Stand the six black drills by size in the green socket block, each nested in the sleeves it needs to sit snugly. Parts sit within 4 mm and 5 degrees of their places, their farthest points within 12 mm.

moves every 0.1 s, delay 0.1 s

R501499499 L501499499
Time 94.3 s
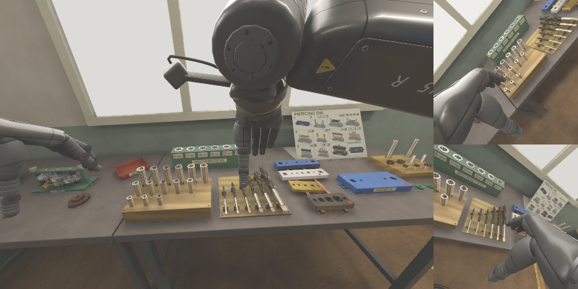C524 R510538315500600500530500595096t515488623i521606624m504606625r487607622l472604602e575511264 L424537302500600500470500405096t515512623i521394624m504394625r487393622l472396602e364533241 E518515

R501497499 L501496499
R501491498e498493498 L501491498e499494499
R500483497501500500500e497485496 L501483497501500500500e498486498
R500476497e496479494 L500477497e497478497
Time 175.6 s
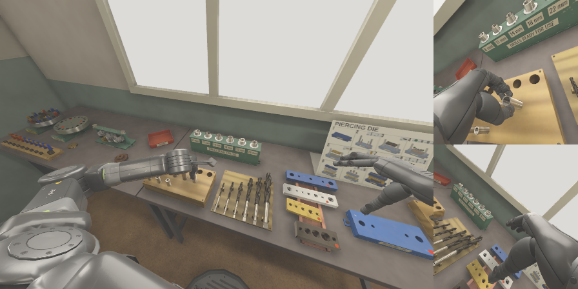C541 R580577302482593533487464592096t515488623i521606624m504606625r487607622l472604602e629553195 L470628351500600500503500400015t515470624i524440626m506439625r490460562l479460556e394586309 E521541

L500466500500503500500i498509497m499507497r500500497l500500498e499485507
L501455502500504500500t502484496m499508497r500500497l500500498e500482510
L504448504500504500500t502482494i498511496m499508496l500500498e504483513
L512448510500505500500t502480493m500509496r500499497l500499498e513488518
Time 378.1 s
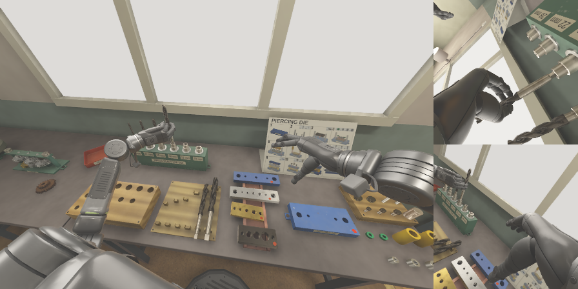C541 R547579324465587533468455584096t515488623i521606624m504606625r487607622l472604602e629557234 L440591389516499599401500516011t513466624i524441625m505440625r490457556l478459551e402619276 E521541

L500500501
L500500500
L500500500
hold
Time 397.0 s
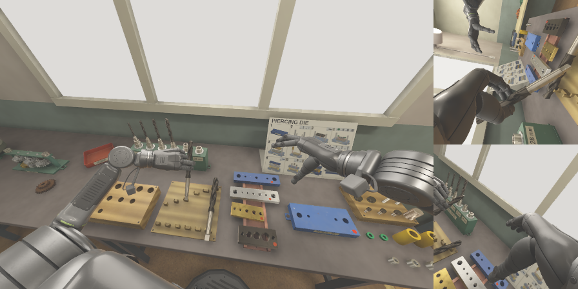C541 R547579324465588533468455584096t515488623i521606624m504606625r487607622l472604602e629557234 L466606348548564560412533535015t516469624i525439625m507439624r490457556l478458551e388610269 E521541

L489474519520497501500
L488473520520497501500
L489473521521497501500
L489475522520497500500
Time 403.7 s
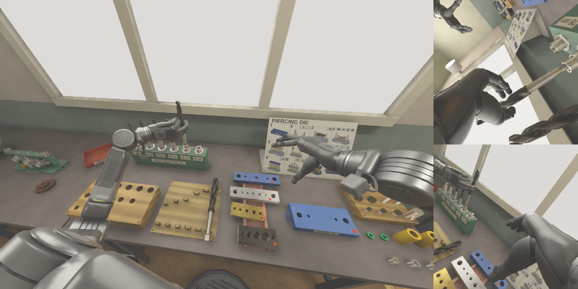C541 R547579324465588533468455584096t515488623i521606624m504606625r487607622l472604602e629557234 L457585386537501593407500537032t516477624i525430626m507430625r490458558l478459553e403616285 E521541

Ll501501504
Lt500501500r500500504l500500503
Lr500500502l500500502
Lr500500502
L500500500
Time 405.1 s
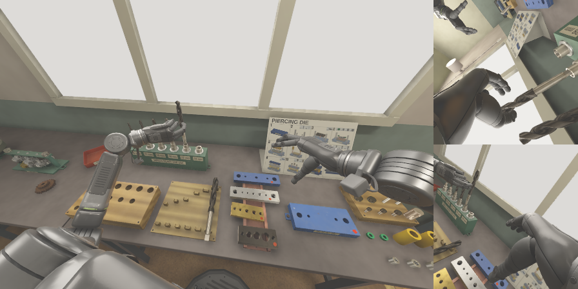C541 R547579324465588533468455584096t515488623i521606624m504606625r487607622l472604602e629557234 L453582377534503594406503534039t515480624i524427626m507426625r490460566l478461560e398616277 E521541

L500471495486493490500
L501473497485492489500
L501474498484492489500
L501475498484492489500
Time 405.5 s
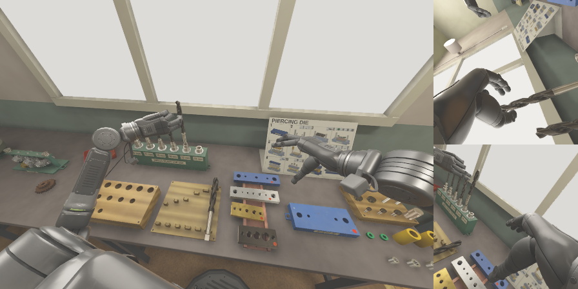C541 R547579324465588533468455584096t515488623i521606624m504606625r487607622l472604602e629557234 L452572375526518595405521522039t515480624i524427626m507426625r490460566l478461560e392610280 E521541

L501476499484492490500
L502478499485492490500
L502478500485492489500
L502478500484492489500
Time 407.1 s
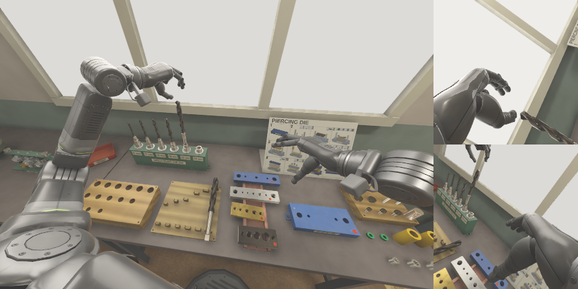C541 R547579324465588533468455584096t515488623i521606624m504606625r487607622l472604602e629557234 L460548384519579559438556445039t515480624i524427626m507426625r490460566l478461560e395580313 E521541

L513498520486493490500
L513498519487493491500
L510498515491495494500
L507498509494497496500
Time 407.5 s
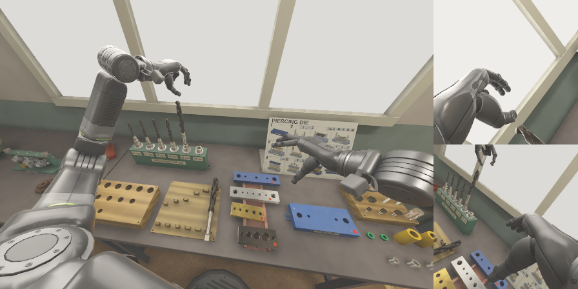C541 R547579324465588533468456584096t515488623i521606624m504606625r487607622l472604602e629557233 L465548392525586544451551429039t515480624i524427626m507426625r490460566l478461560e404578320 E521541

L503499503
hold
hold
L500498499
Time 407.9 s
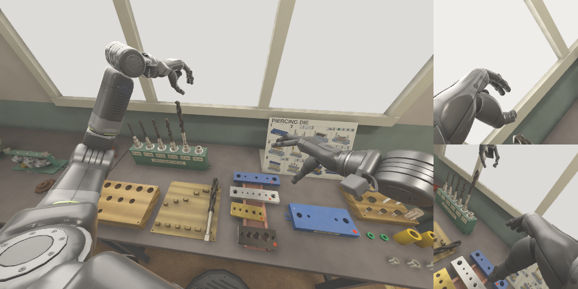C541 R547579324465588533468455584096t515488623i521606624m504606625r487607622l472604602e629557233 L466548394527587542453550427039t515480624i524427626m507426625r490460566l478461560e406578321 E521541

hold
Lt504498500i500496500m500499501
Lt529484498i502477499m500487503r500500505l501500501
Lt549463485i503455491m500461501r499490535l500500514
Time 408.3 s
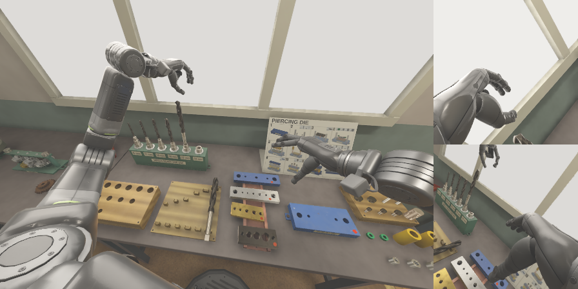C541 R547579324465588533468456584096t515488623i521606624m504606625r487607622l472604602e629557233 L466548394527587542453550427039t518480625i524424626m507426626r490460566l478461560e406577321 E521541

L500499498t548444468i502446480m499443492r494448554l493477540
Lt521436456i501455474m498441479r493404531l482436537
Lt492447460i500474480m498464481r494411502l478418509
Lt484469478r497444478l486439487
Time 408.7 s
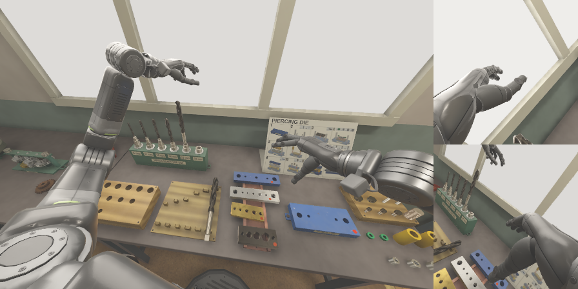C541 R547579324465588533468455584096t515488623i521606624m504606625r487607622l472604602e629557233 L466548394527587542453550427038t572417589i526365605m505362615r484391620l467422605e406578321 E521541

Lt489488492i500495496m499491492l497477487
Lt495497499i500497498r500492492l502493493
L500502498m500495495r500496496l501496496
L500508498i500499499m500497497
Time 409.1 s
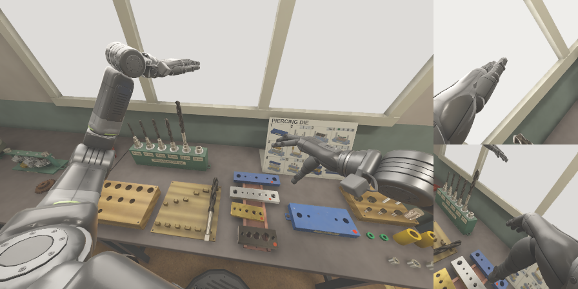C541 R547579324465588533468455584096t515488623i521606624m504606625r487607622l472604602e629557233 L466548394527587542453550427029t557396574i526356597m504349604r482357599l460380588e406578321 E521541

L500521498i500500499
L500535498m500499499
L499547498
L499551498
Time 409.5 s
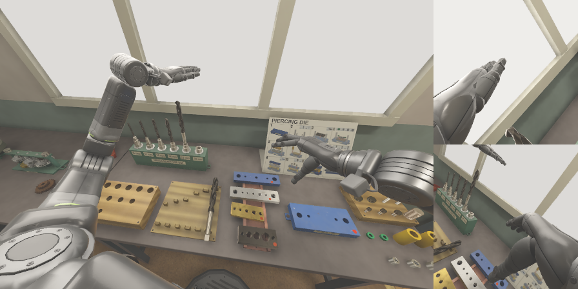C541 R547579324465588533468455584096t515488623i521606624m504606625r487607622l472604602e629557233 L466559394527587542453550427029t556396574i526357597m504347602r482355597l460377585e402585316 E521541

L499547498
L500536498i500500501
L500525499
L501518499
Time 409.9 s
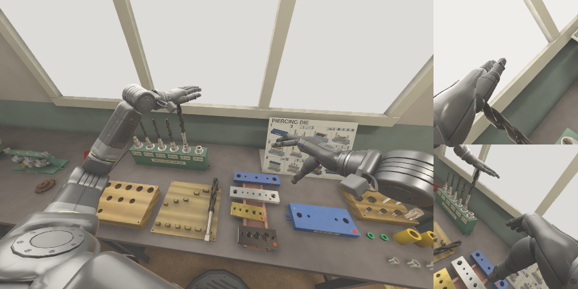C541 R547579324465588533468455584096t515488623i521606624m504606625r487607622l472604602e629557233 L466576394527587542453550427030t556396574i527356596m504347602r482355597l460377585e399593309 E521541

L501517499i500500499
L500521501i500499498
L500530502i500499499
L500537503i500500501
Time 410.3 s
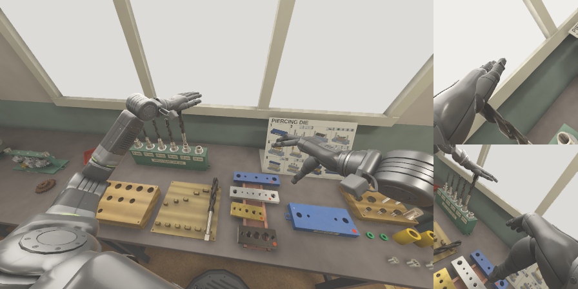C541 R547579324465587533468455584096t515488623i521606624m504606625r487607622l472604602e629557234 L465582394526586543453550428030t556396574i527356596m504347602r482355597l460377585e398595307 E521541

L501541503
L501543503
L501539502
L500533502e504517488
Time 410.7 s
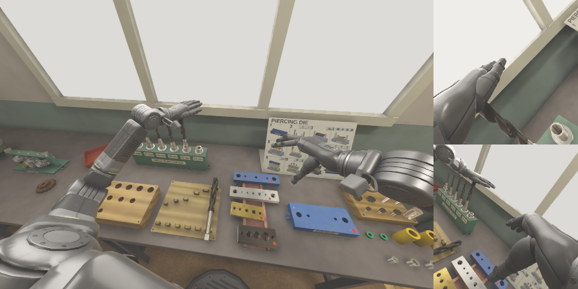C541 R547579324465587533468455584096t515488623i521606624m504606625r487607622l472604602e629557234 L465592395525587543453550427029t556396574i526356597m504347602r482355597l460377585e398599303 E521541

L501525502e504514490
L501518502
hold
hold
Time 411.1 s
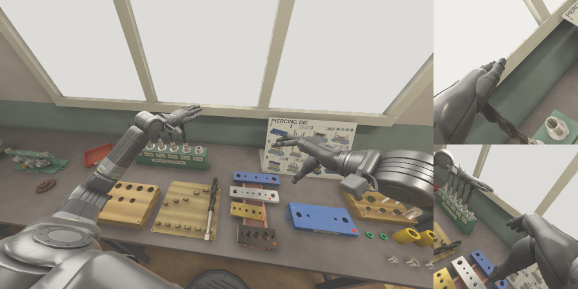C541 R547579324465587534468455584096t515488623i521606624m504606625r487607622l472604602e629557235 L465596395525587543453550427029t556396574i526356597m504347602r482355597l460377585e398601303 E521541

hold
L501510501
L502502499
L502490499
L503477497
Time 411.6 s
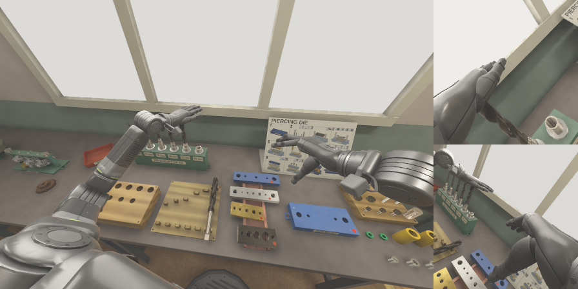C541 R547579324465588533468455584096t515488623i521606624m504606625r487607622l472604602e629557234 L466596394525587542452549427029t556396574i526356597m504347602r482355597l460377585e398600302 E521541

L506466485
L511464471
L515473461
L516484459
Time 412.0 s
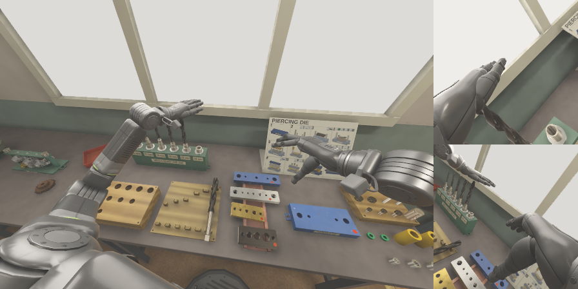C541 R547579324465588533468456584096t515488623i521606624m504606625r487607622l472604602e629557233 L469584387527587542453550427029t556396574i526356597m504347602r482355597l460377585e398598303 E521541

L513494467
L509497479
L505498490
hold
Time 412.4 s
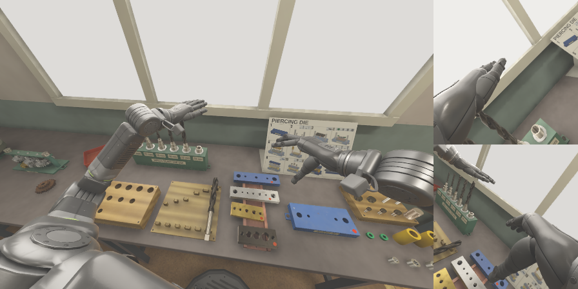C541 R547579324465588533468455584096t515488623i521606624m504606625r487607622l472604602e629557234 L473581375527587542453550427029t556396574i526356597m504347602r482355597l460377585e397599302 E521541

L500499499
hold
hold
Lt503502501i500502501
Lt518519512i499510510m500506506r500509508l500502502
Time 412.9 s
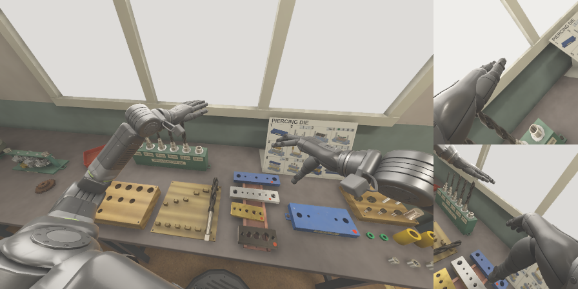C541 R547579324465588533468455584096t515488623i521606624m504606625r487607622l472604602e629557234 L473581375527587542453550427029t556396574i526356597m504347602r482355597l460377585e397599302 E521541

Lt521548530i498522519m501521516r502545523l502519514
Lt500576544i498531522m502532520r505589507l511562515
Lt457590540i499523515m502539516r507592463l518579485
Lt445572522r506559451l514560462
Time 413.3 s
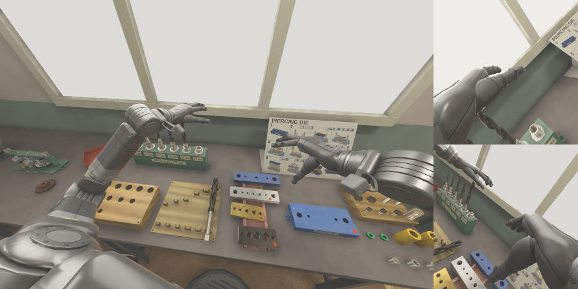C541 R547579324465588533468455584096t515488623i521606624m504606625r487607622l472604602e629557234 L473581375527587542453550427060t572452611i524382618m506372620r485424617l467418604e397599302 E521541

Lt456539506i499508504m500515503l511524464
Lt481520497l505503484
Lt491509497r500500494l502500494
Lt494505498i500502501l501499495
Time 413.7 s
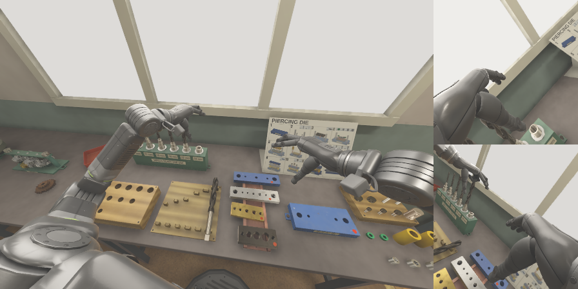C541 R547579324465588533468455584096t515488623i521606624m504606625r487607622l472604602e629557234 L473581375527587542453550427096t521509624i524393624m506393625r490461571l478462564e397599302 E521541

L501502497t495501500i500502501m500502500r500500498l501500498
L502506494500502501500r500500498l500500499
L505513488499506502500t499496501i500504501m500505500
L508521482498510504500t500489503i500502501m500502501r500499498l500500499
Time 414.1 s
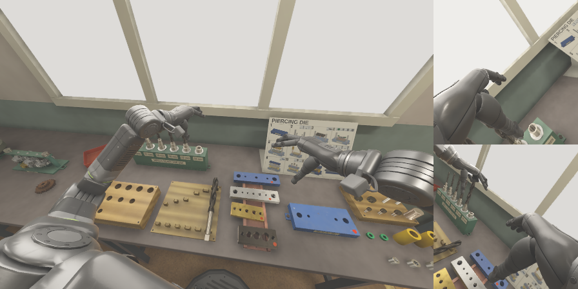C541 R547579324465588533468455584096t515488623i521606624m504606625r487607622l472604602e629557233 L474583374527587541451549428096t515512623i523395625m506395625r490460567l479461560e396599300 E521541

L510528477497513506500t500496501i500503500m500502500r500499500
L510530476497516508500t500496500i500505500m500504500
L510530476496517508500i500505500m500507499
L510529477496518508500t500497500i500505500m500504500
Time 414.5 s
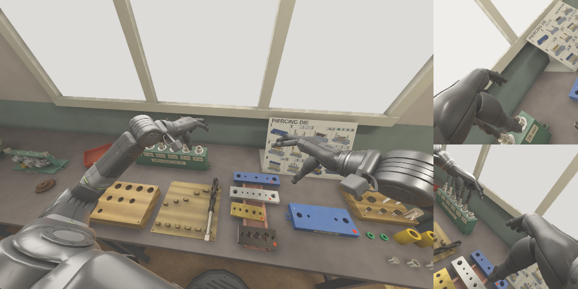C541 R547579324465588533468455584096t515488623i521606624m504606625r487607622l472604602e629557234 L478594365526591533435542437089t515504625i523401625m506400625r490460566l479461560e392599296 E521541

L509527478496518508500t500496500i500505500m500505500
L509526479496518508500t500495500i500505500m500505500
L509526479496518508500i500505500
L510525480496517507500t500496500i500505500m500505500e504502503
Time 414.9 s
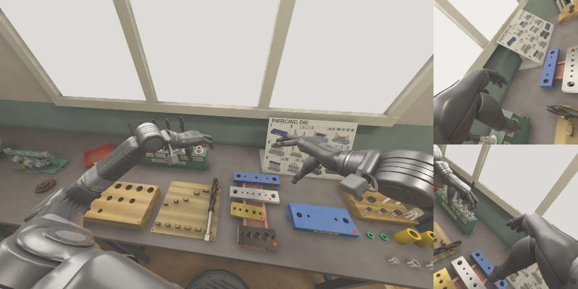C541 R547579324465588533468455584096t515488623i521606624m504606625r487607622l472604602e629557234 L481606356522595522417530454077t515500625i523407625m506406625r490460566l479461560e390597296 E521541

L509525480496517507500t500496500i500505500m500505500e506504504
L510525480496517508500t500496500i500505500m500505500e508505505
L510525479496517508500t500491500i500505500m500505500
L510526479496518508500t500496500i500505500m500505500
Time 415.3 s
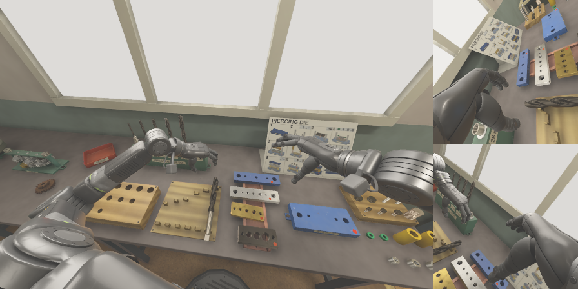C541 R547579324465588533468455584096t515488623i521606624m504606625r487607622l472604602e629557234 L485617347516598512405519474067t515495624i523414625m506412625r490460566l479461560e393598298 E521541

L510529477496518508500t500492500i500505500m500509500
L511530476496518508500t500496500i500505500m500505500
L511530475496517507500t500491500i500505500m500508500
L511530476497515507500t500491500i501505500
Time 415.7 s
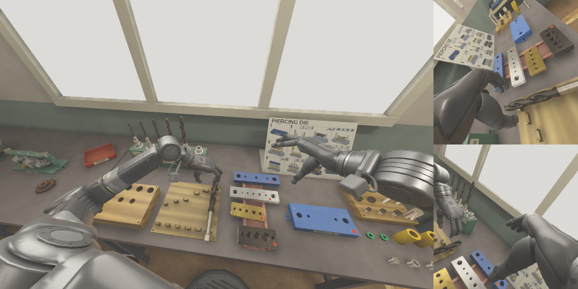C541 R547580324465588533468455584096t515488623i521606624m504606625r487607622l472604602e629557234 L489629338507600504400507497052t515487625i523420625m506420625r490460566l479461560e398602300 E521541

L510526479498512505500t500496500i501505500m500505500
L507519484498508504500t500497500i500505500m500505500
L504510490499504502500t500500499i500502500m500501500
L501504495t500491498i499504499m500504499r500500499l500500499
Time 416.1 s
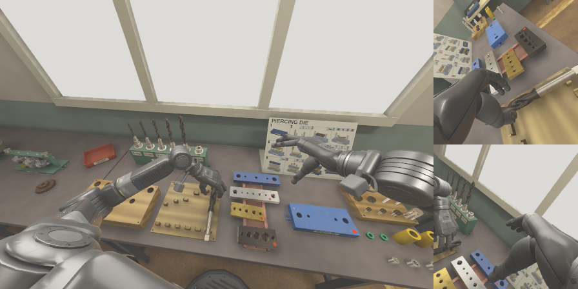C541 R547580324465588533468455584096t515488623i521606624m504606625r487607622l472604602e629557234 L492638330500600500401500512040t515481625i524426625m506427625r490460566l479461560e401605300 E521541

Lt500499500i500502500m500501500r500501500l501500500
L499499500500500500500t500496500i500503500m500503500r500500499
Lt501489498i500506499m500506498r500500498l500499498
L500499500t500498500i500501500m500501500r500499500l499500500
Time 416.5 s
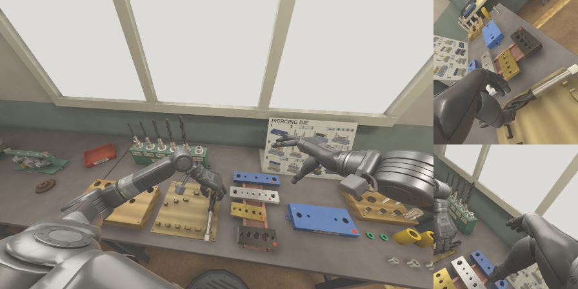C541 R547579324465588533468455584096t515488623i521606624m504606625r487607622l472604602e629557234 L492639330500600500401500513033t515477624i524429625m506429625r490460566l479461559e401605300 E521541

L500503499t500503501i500498501m500498501r500500501l500500501
L500508499
L500514499
L500517499
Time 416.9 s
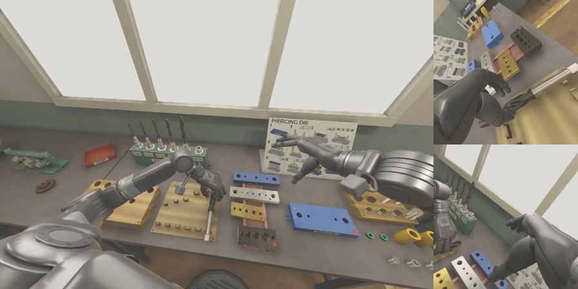C541 R547579324465588533468455584096t515488623i521606624m504606625r487607622l472604602e629557234 L492641330500600500401500513033t515477624i524428626m506429626r490460566l479461560e402606299 E521541

L499515499
L499511499t500496500i500505500m500503500
L499506499t500494500i500507500m500506500
L500503499i500507500
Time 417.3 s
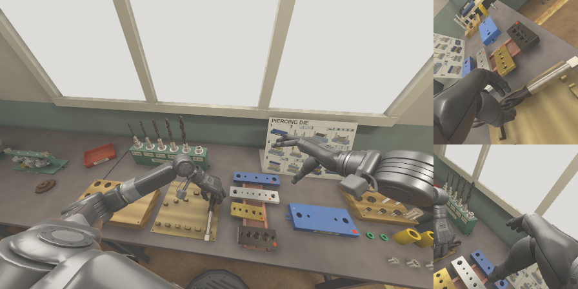C541 R547579324465588533468455584096t515488623i521606624m504606625r487607622l472604602e629557234 L492647330500600500401500513030t515476625i524430626m506430626r490460566l479461560e402607298 E521541

Lt500495500i500507500m500506500
Lt499500500i500502500m500506500
Lt500494499i500505499m500503499
Lt501482494i499511496m500507496r500500498l500500498
L499500500t503470488i498516494m500512493r500500497
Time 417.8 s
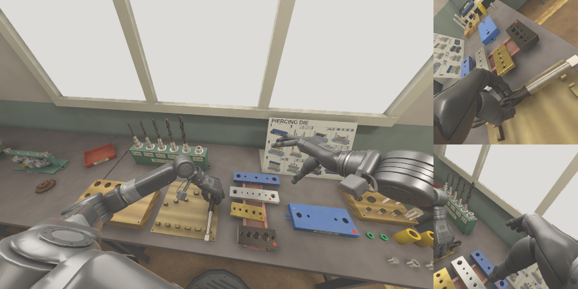C541 R547580324465588533468455584096t515488623i521606624m504606625r487607622l472604602e629557234 L492647330500600500401500513022t515473625i524436626m506435626r490460566l479461560e401607298 E521541

Lt504467486i497517493m500514493l501500497
Li497518494m499515494r500500497l501499497
Lr500500497
L500498500r500500497l500500498
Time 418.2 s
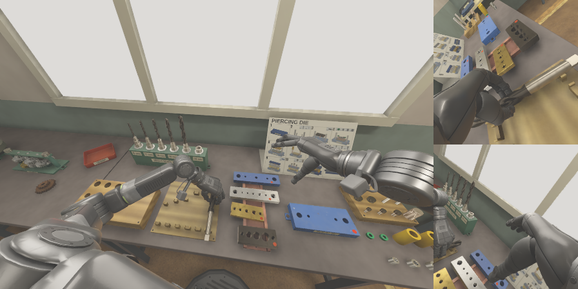C541 R547579324465588533468455584096t515488623i521606624m504606625r487607622l472604602e629557234 L492648330500600500401500513020t515471624i524436626m506436625r490460563l479460556e402607298 E521541

L500493500t503469487i496519493r500500497l500500498
L500486500501500500500
L499472501506499500500m500516493r500499497l500499498
L498460503511499500500
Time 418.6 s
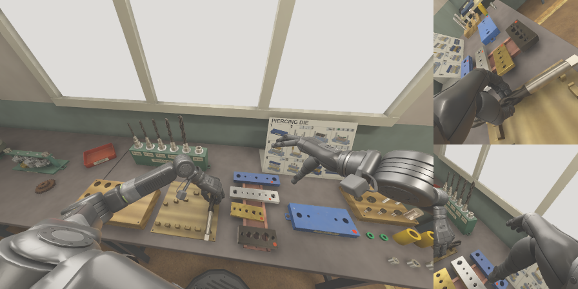C541 R547580324465588533468456584096t515488623i521606624m504606625r487607622l472604602e629557233 L491645330500600501401500513020t515470624i523435626m506435626r490460559l479460554e401606298 E521541

L495450506516498500500r500499498l500499498
L492450509519498500500
L490454513521497499500t504469487i498519493r499499498l500499498
L489462515520497500500
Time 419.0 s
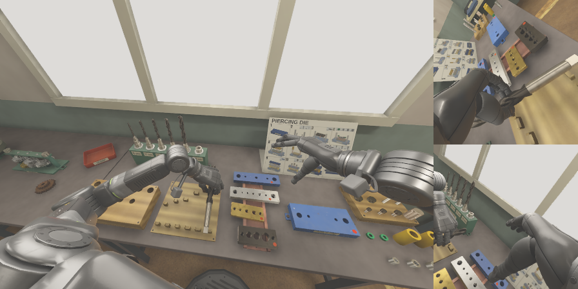C541 R547579324465588533468455584096t515488623i521606624m504606625r487607622l472604602e629557233 L489628334499597523401497510020t515471624i523436626m507435626r490459557l478459552e396599300 E521541

L489465516520497500500e489490499
L489467516520498500500
L490469514521498500500
L489469514521497500500
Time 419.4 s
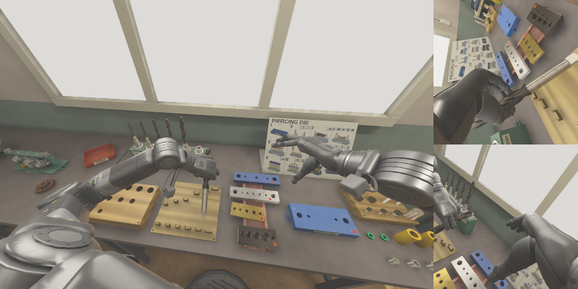C541 R547579324465588533468456584096t515488623i521606624m504606625r487607622l472604602e629557233 L485615342498587549400495505020t517471624i524436626m507436626r490458556l478458551e391595299 E521541

L490470514521497500500
L490470515521497500500
L490470515521497501500
L491471515521497501500
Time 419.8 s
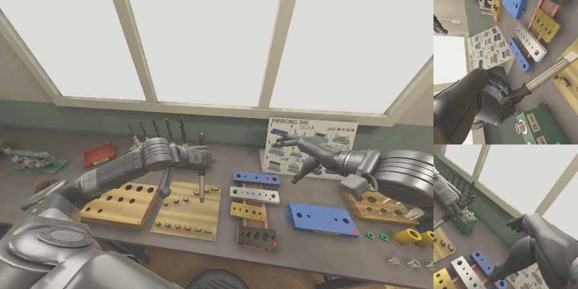C541 R547579324465588533468455584096t515488623i521606624m504606625r487607622l472604602e629557233 L480603349496570572400495499020t517471624i524436626m507436625r490458556l478458551e387591298 E521541

L491472516520498500500
L491472517520498500500
L491471519521497500500t500469487r500499500
L491472521521497500500
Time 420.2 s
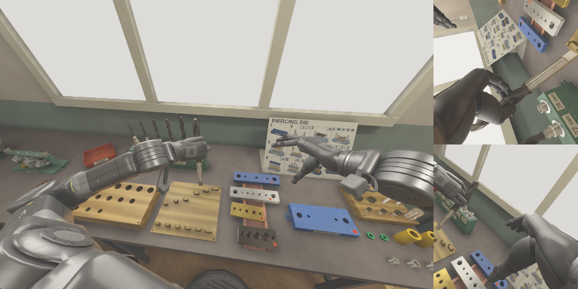C541 R547579324465588533468456584096t515488623i521606624m504606625r487607622l472604602e629557233 L477592357493547588400496494020t518471624i524435626m507437625r490458556l478458551e385589295 E521541

L492473524521497500500
L492473528521497501500
L495476533521498501500
L497481537519498500500t498469487m498514493
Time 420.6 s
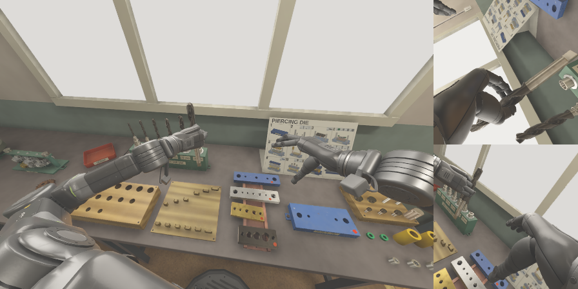C541 R547579324465588533468456584096t515488623i521606624m504606625r487607622l472604602e629557233 L473582368489521597401498489020t518471624i524436626m507437625r490457556l478458551e386592294 E521541

L501490537516498500500
L503497531512498500500
L504501521507499500500
L503501512
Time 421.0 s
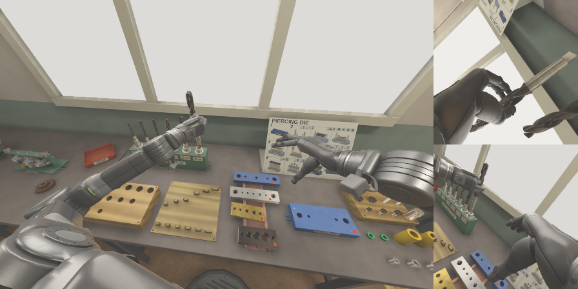C541 R547579324465588533468456584096t515488623i521606624m504606625r487607622l472604602e629557233 L473579383487502599401500487020t518471624i524436626m506437625r490457556l478458551e392599295 E521541

L502501504
L500502499
L500502498
hold
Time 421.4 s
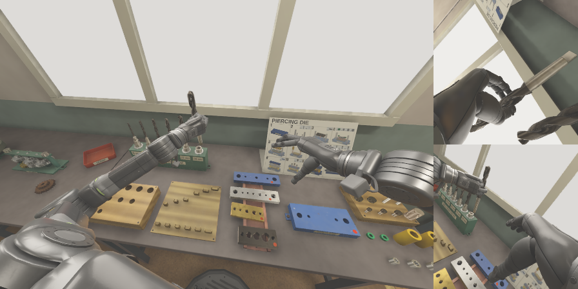C541 R547579324465588533468456584096t515488623i521606624m504606625r487607622l472604602e629557233 L474581385487501599401500487020t518471624i524436626m506437625r490457556l478458551e393600295 E521541

L501498499t497469487
hold
hold
hold
